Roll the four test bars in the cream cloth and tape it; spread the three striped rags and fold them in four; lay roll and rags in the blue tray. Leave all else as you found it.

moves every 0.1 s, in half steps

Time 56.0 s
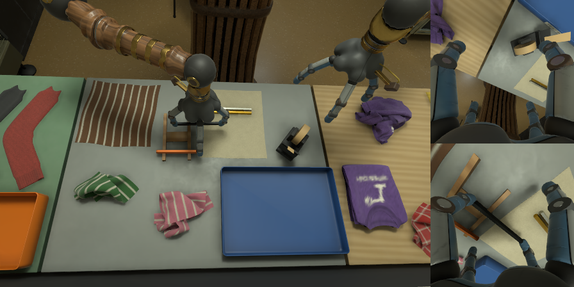C568 R500689345500600500600500505144t500414679i615500677m500578679r384500677e409613396 L604647358500600500475500403195t500610679i610500679m500390679r390500679e679602426

R586498559
R584498559500502500500
R577498554
R571498547501502498500
R561498536
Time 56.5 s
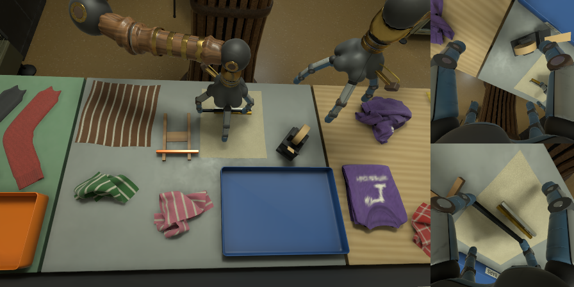C568 R522689359499600500600501502144t500414679i615500677m500578679r384500677e424621393 L605647358500600500475500403195t500610679i610500679m500390679r390500679e679602426

R548498526501502498500
R534500516
R524504510498502499500
R517510505
R514516502
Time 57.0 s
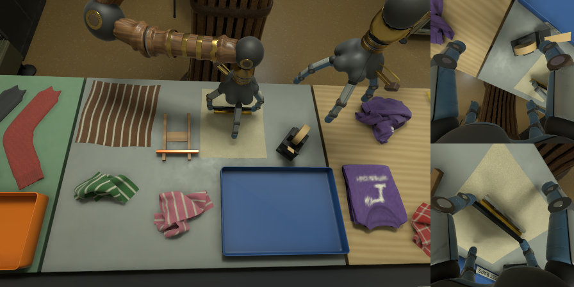C568 R533691363500600500600500501144t500414679i615500677m500578679r384500677e432624392 L604647358500600500475500403195t500610679i610500679m500390679r390500679e679602426

R510516502
R506512502
R504508502
hold
hold
hold
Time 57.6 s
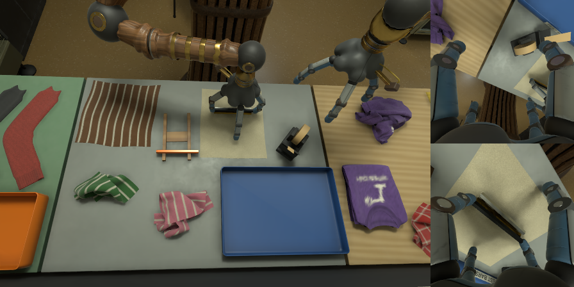C568 R534694363500600500600500501144t500414679i615500677m500578679r384500677e434625392 L604647358500600500475500403195t500610679i610500679m500390679r390500679e679603426

R497502503
R497504503
R498504504500502500500
R498504504
hold
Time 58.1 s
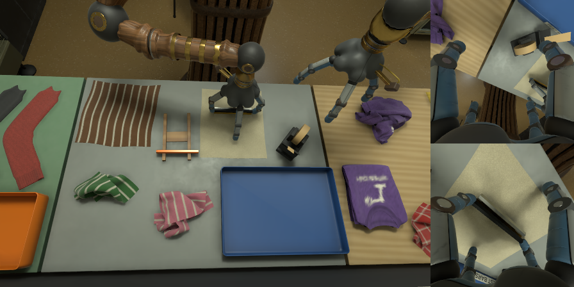C568 R534695364500600500600500500144t500414679i615500677m500578679r384500677e434626392 L604647358500600500475500403195t500610679i610500679m500390679r390500679e679603426

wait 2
Rt500507500m500491500
Rt500501500m500500501
Rt500499500m500501500
Rt500498500m500501500
Rt500498500m500501499
Rt500497501m500502500
Rt500491501i513500494m500510500r487500494
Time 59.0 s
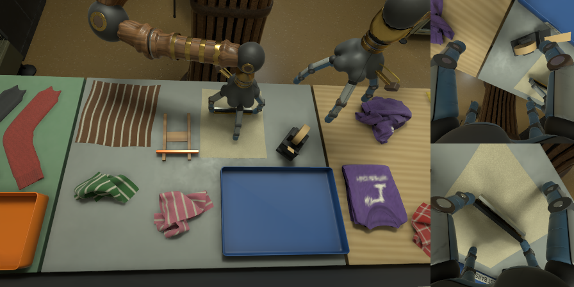C568 R534695364500600500600500500151t500411679i615500677m500581679r384500677e434626392 L604647358500600500475500403195t500610679i610500679m500390679r390500679e679603426

Rt500491500i517500491m500514500r483500491
Ri517500490r483500490
Rt500498499i515500490r486500490
Rt500501499i514500489r487500490
Rt500502500i510500492r490500492
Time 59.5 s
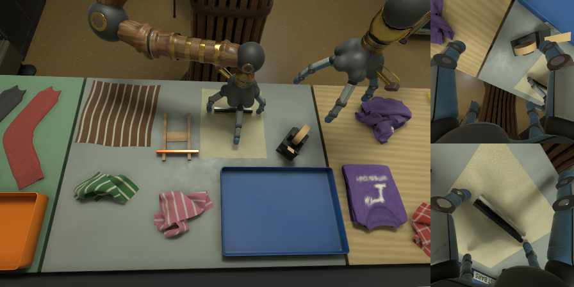C568 R534695364500600500600500500172t500402679i641500662m500595679r361500663e434626392 L604647358500600500475500403195t500610679i610500679m500390679r390500679e679603426

Rt500503500i505500496r493500495
hold
Ri503500497r499500499
R498496504
R497488503i501500499r499500498
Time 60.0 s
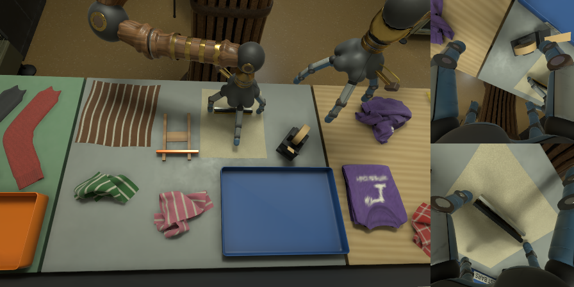C568 R534695364500600500600500500169t500406679i645500658m500595679r356500659e434626392 L604647358500600500475500403195t500610679i610500679m500390679r390500679e679603426

R497480501r497500497
R498476499r496500496
R497478501500498500500r497500497
R497480501r497500497
R494486498
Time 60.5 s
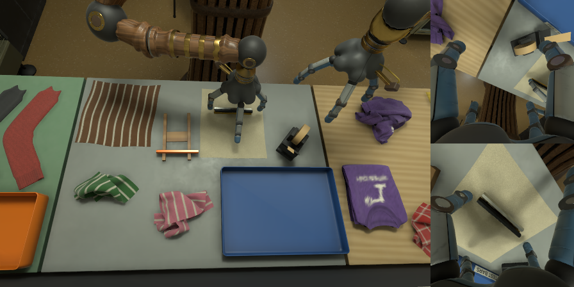C568 R534690364500600500600500501169t500406679i646500658m500595679r358500661e434624391 L604647358500600500475500403195t500610679i610500679m500390679r390500679e679603426

R487492490r497500497
R474496480497500501500
R459496468r497500497
R445496455498498499500r497500497
R433496446r497500497
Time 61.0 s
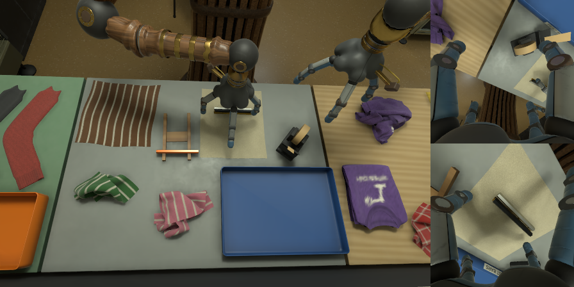C568 R526688356500600498600500502169t500406679i646500657m500595679r360500663e427621391 L605647358499600500475500403195t500610679i610500679m500390679r390500679e679603426

R428498440498500499500r494500494
R421498435e450464496
R418496431e451464497
R416496431497500501500
R417498433
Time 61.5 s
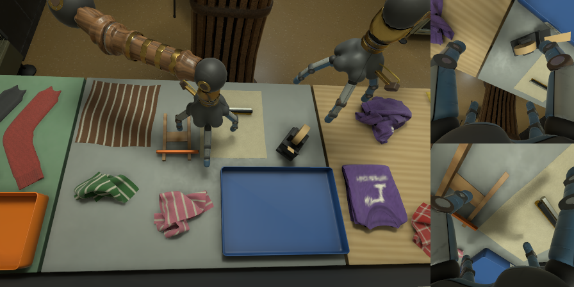C568 R505688338500600497600500502170t500406679i646500658m500595679r360500663e414613391 L604647358499600500475500403195t500610679i610500679m500390679r390500679e679602426

R421498435498498499500
R429496440
R438498451497500501500
R449498461
R462498471496500500500
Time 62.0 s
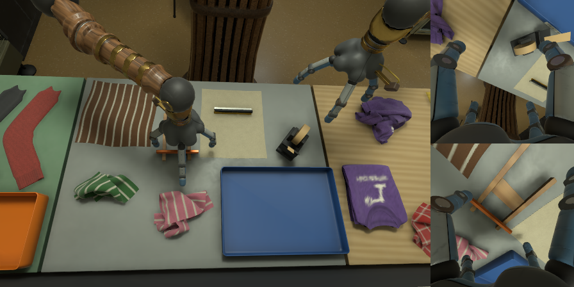C568 R487687323500600496600500503170t500406679i646500658m500595679r360500663e406607392 L604647358500600500475500403195t500610679i610500679m500390679r390500679e679602426

R475502481
R486508492
R490518498
R494526500
R494528498
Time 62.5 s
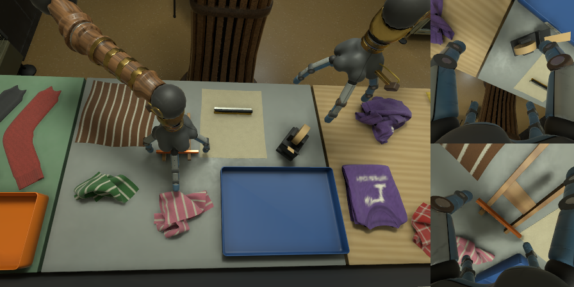C568 R482691320500600495600500503170t500406679i646500658m500595679r360500663e406607393 L604647358500600500475500403195t500610679i610500679m500390679r390500679e679602426

R496524500
R497516501
hold
hold
hold
Rt500505500m500495500
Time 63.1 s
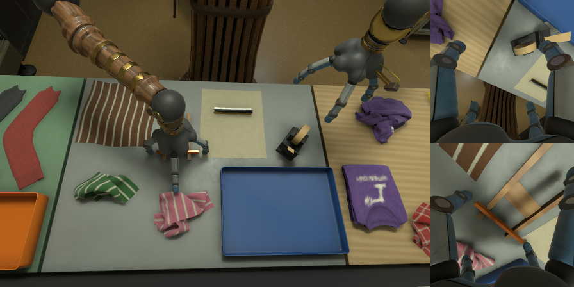C568 R482695319500600495600500503170t500406679i646500658m500595679r360500663e406608393 L604647358500600500475500403195t500610679i610500679m500390679r390500679e679602426

Rt500511500m500489500
Rt500511500m500488500
Rt500507500m500488500
Rt500496500m500495500
Rt500494500m500498500
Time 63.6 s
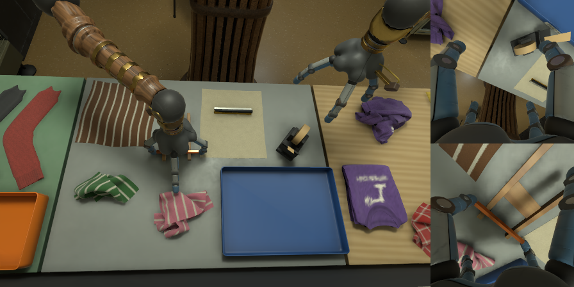C568 R482695319500600495600500503147t500416679i646500658m500583679r360500663e406608393 L604647358500600500475500403195t500610679i610500679m500390679r390500679e679602426

Rt500500501i497500503m500493500r496500497
Rt500507500i493500506m500486500r501500500
Rt500509500i493500506m500484500r505500504
Rt500510500i492500506m500481499r508500506
Rt500514500i492500506r508500506
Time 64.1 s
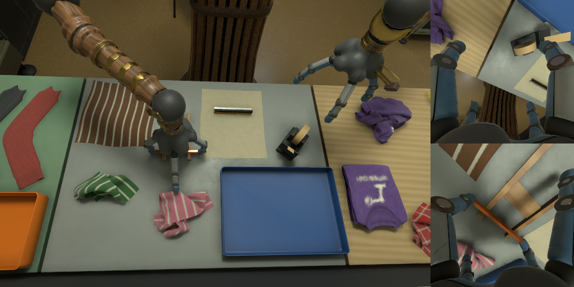C568 R482695319500600495600500503145t500413679i639500664m500578679r363500665e406608393 L604647358500600500475500403195t500610679i610500679m500390679r390500679e679602426

Ri492500506r508500506
Ri492500505r508500505
Ri492500505
Ri492500505r502500501
R501490503i492500504r504500502
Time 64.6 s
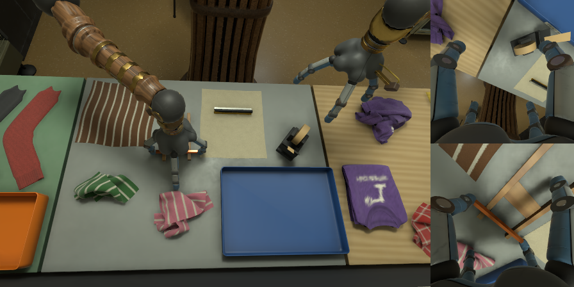C568 R482695319500600495600500503144t500414679i626500672m500578679r374500672e406608393 L604647358500600500475500403195t500610679i610500679m500390679r390500679e679602426

R500476504
R501466507
R502464510i495500502r504500502e493484491
R507472514
R515484521i496500502r504500502
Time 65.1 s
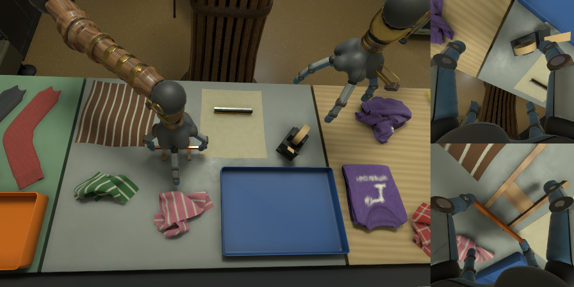C568 R483688321500600494600500503144t500414679i617500676m500578679r379500675e404606393 L604647358500600500475500403195t500610679i610500679m500390679r390500679e679602426

R527494533
R538496544
R549496555
R557496565500502500500r502500501
R563496572
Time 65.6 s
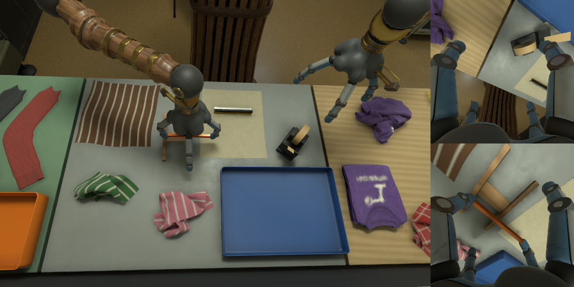C568 R494687333500600494600500502144t500414679i615500677m500578679r381500676e407610395 L604647358500600500475500403195t500610679i610500679m500390679r390500679e679602426

R569498574
R573498576
R574498578
R573498576
R569498570
